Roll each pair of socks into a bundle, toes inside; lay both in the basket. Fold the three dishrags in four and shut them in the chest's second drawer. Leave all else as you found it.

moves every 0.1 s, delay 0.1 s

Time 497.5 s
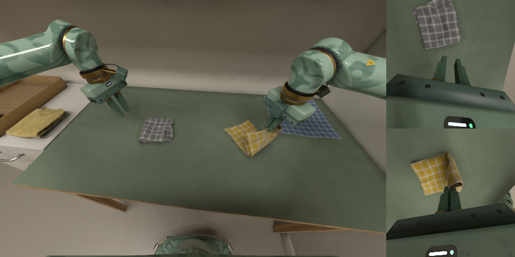C550 R566582322499600503543503410002e623529275 L439578338514599497457503410019e385528284 E500550

hold
R501499499
hold
hold
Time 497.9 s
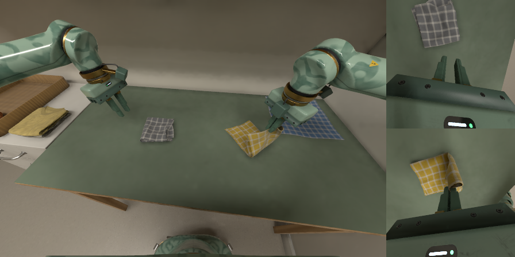C550 R567583322499600503542503409002e624529275 L439578338514599497457503410019e385528283 E500550

hold
hold
R498501504497500499500
R496503509494500497500
R494504511492500496500
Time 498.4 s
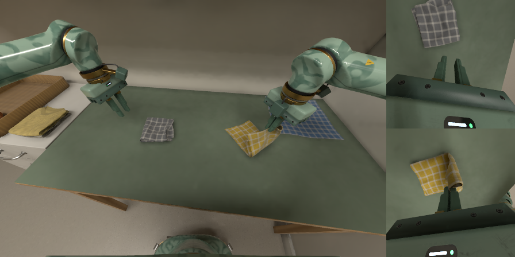C550 R567583323499600500542500409002e623529276 L439577338514599497457503410019e384528284 E500550

R494504511493500496500
R495503511493500496500
R495503511493500497500
R494504511493500497500
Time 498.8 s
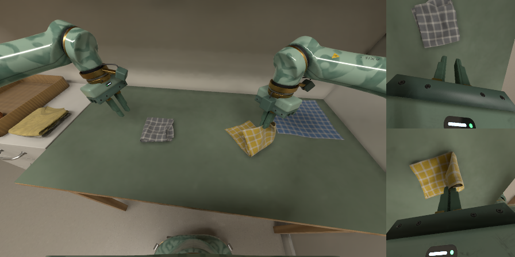C550 R565585328505599488542487410002e615528284 L439577338514599497457503410019e385528284 E500550

R494504511493500496500
R495505510493500496500
R495507509494500497500
R495509509494500497500
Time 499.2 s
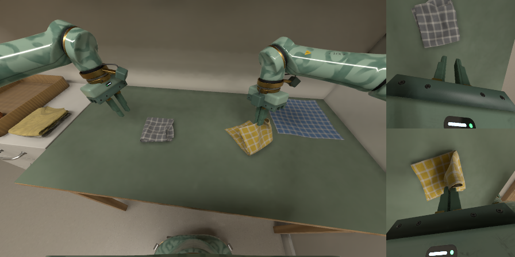C550 R563587332510597478540476412002e607527291 L439578338514599497457503410019e385528283 E500550

R495509509494500497500
R495509509494500497500
R495509509494500497500
R495509509494500497500
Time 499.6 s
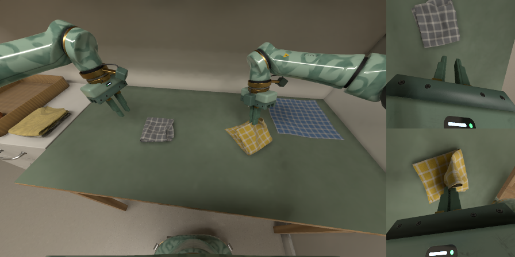C550 R560591336514594469539466414002e598528297 L439578338514599497457503410019e385528283 E500550

R495509509494500497500
R496508508495500497500
R496509508496500498500
R497509508496500498500
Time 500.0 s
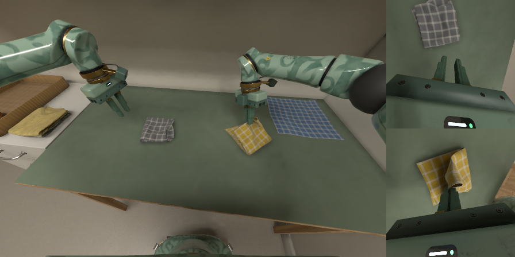C550 R559595340518591461537458418002e588530301 L439578338514599497457503410019e385528283 E500550

R497510508496500498500
R496509507496500498500
R496508507496500498500
R498505504
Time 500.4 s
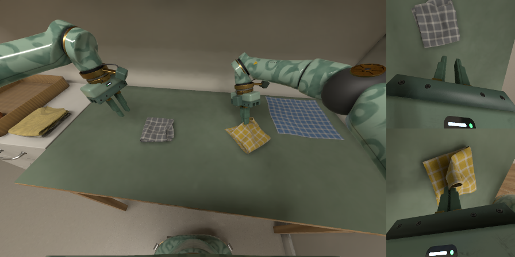C550 R557599343520587456536451420002e578533304 L439578338514599497457503410019e385528283 E500550

hold
hold
hold
hold
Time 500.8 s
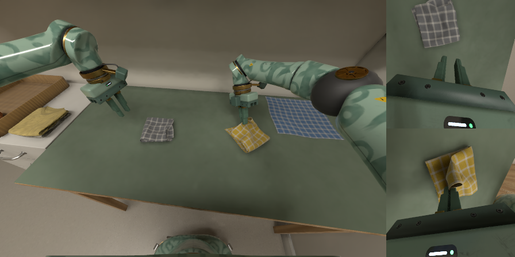C550 R557600344520587454536450421002e574534305 L439577338514599497457503410019e385528284 E500550

R498501502
R498503503499500499500
R497505504
R497505505499499499500
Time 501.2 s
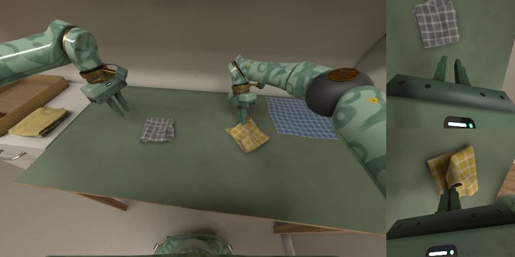C550 R556601345521586454535449421002e572535306 L439578338514599496457503410019e385528283 E500550

R498506505
R497505505499500500500
R497505504
R497505504499500499500
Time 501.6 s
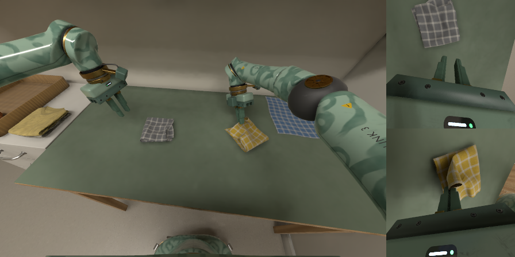C550 R555603348521585452536448422002e565539306 L439578338514599496457503410019e385528283 E500550

hold
hold
hold
hold
